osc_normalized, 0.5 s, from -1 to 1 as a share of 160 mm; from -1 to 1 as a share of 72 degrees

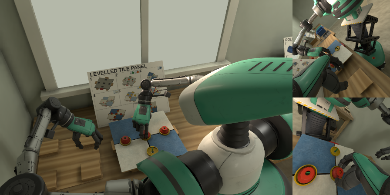R 439 5 85, 0 0 -100, -72 69 0, 36, tips 15 21 125, 24 72 125, 6 72 125, -10 40 66, -22 39 59. L 444 271 154, 1 1 -100, 44 90 1, 42, tips 15 -18 124, 24 -75 126, 6 -75 125, -10 -40 66, -21 -39 60. Base. Camera -136 375 798, 67 -44 -60, -55 -84 0

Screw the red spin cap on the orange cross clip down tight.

[-0.007, 0.000, 0.005, -0.004, 0.004, 0.728, 0.25, 0.000, 0.000, 0.000, 0.000, 0.000, 0.000, 0.000, 0.000, 0.000, 0.000, 0.000, 0.000, 0.000, 0.000, 0.000, 0.000, 0.000, 0.000, 0.000, 0.000, 0.000, 0.14, 0.000, 0.000, 0.000, 0.000, 0.000, 0.000, 0.000, 0.000, 0.000, 0.000, 0.000, 0.000, 0.000, 0.000, 0.000, 0.000, 0.000, 0.000]
